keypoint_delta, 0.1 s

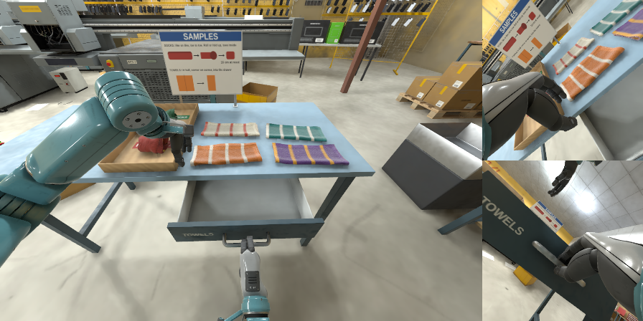R 17 528 196, -1 58 82, 0 -82 58, 0, tips 15 41 123, 21 53 126, 6 52 125. L -163 297 352, 0 100 0, 1 0 -100, 46, tips 15 -16 125, 21 -77 125, 4 -77 125. Base. Head 0 42. Camera 1260, 0 67 74, 100 0 0

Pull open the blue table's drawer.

R498498489500500500500500500t504530484i497475487m499489494 L500499499500501496500500505t500500500i500500500m500500500 B500500500 E501499
